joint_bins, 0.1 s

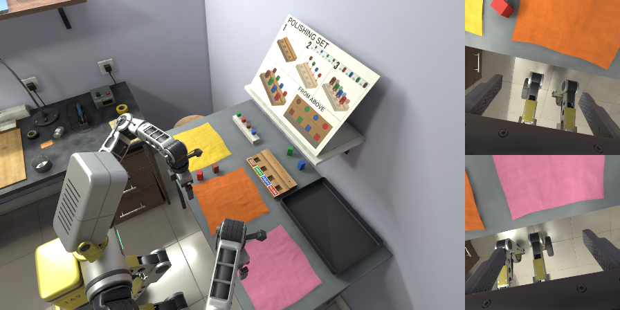R joints 132 48 -109 101 -61 98 -130, 408 -225 968, 0 0 -100, 0 -100 0, 110. L joints 111 38 -85 107 -68 102 -108, 384 126 940, 0 0 -100, 0 -100 0, 110. Torso joints 237. Base. Camera 260 -500 1881, 30 55 -78, 88 -48 -1

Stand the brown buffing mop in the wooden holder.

128 128 128 128 128 128 128 255 128 128 128 128 128 128 128 255 128 151 128 128
